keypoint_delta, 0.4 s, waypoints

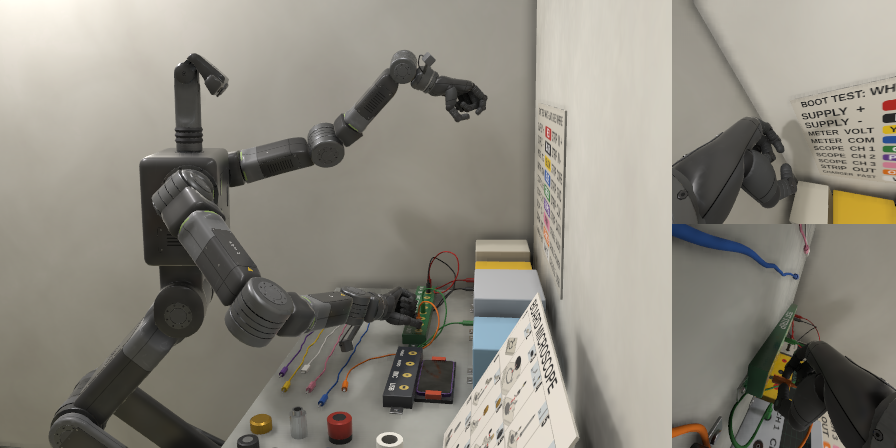R 179 540 1380, 91 40 4, -3 -4 100, 0, tips 17 36 106, 19 57 107, 7 45 63, -10 43 56, -22 42 51. L 346 81 1575, 39 90 -18, -89 33 -32, 8, tips 18 -30 106, 18 -64 108, 6 -43 74, -10 -40 66, -22 -39 59. Base. Camera 1339, -1 21 98, 100 5 0

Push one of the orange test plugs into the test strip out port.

R499511499499501498499501498t503515491i502485490m500500500r500500500l501499501 L500500500497502498505499501t500500500i500500499m500500500r500500499l500500500 B500500500
